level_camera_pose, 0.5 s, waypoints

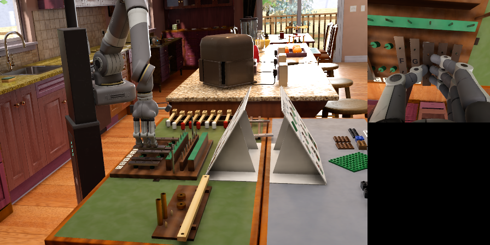R -171 527 1597, 0 100 1, -21 1 -98, 3, tips 0 -14 175, 30 13 177, 0 12 178, -30 12 178. Base. Camera 627, -2 27 96, 100 6 0
R457632649500600501479501402003t500500500i500500500m500500500r500500500 B500500500

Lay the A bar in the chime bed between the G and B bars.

R457634649500600500479500402000t500511495i500495498m500494498r500495498
